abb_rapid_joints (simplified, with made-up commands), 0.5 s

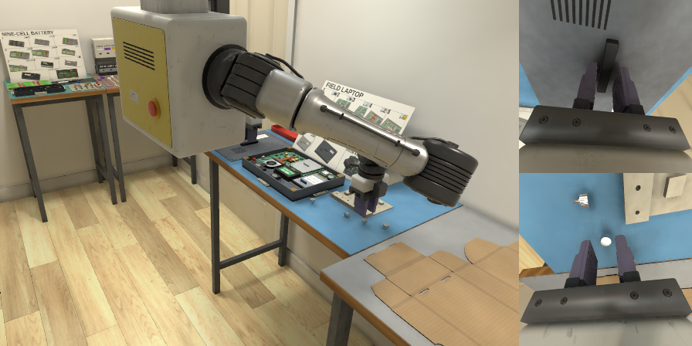R joints 58 57 -87 115 64 -77 -25, 415 -270 54, 0 0 -100, 100 -8 0, 27. L joints 83 55 -118 91 85 -56 34, 502 380 35, 0 0 -100, 8 100 0, 24. Torso joints 376. Base. Camera -433 -840 624, 57 70 -44, 79 -62 3
T_ROB_R: MoveAbsJ [58.4,56.8,-86.7,115.1,64.3,-76.8,-24.6], v10, fine, tool0;
T_ROB_R: g_MoveTo 27.1;
T_ROB_L: MoveAbsJ [82.9,55.0,-118.0,91.2,84.6,-56.4,34.1], v10, fine, tool0;
T_ROB_L: g_MoveTo 23.9;
Set_torso [376.5];
Set_base [0.0,0.0,0.0];

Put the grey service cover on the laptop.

T_ROB_L: MoveAbsJ [80.9,54.2,-117.9,89.6,84.1,-54.9,33.8], v40, fine, tool0;
Set_base [0.0,-0.1,0.0];
